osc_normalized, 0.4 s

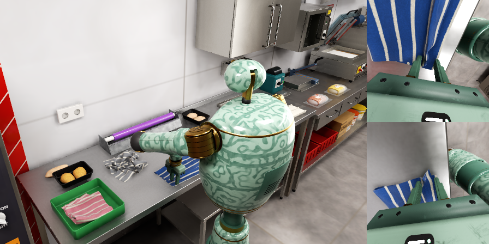R 359 -241 19, 3 0 -100, -100 -1 -4, 32. L 359 74 20, 4 -1 -100, -100 -2 -4, 32. Base. Camera -638 923 1105, 65 -59 -48, -66 -75 3

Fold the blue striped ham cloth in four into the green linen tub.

[-0.001, 0.001, 0.034, 0.000, 0.000, 0.000, 0.37, -0.001, 0.001, 0.034, 0.000, 0.000, 0.000, 0.37, 0.000, 0.000, 0.000]
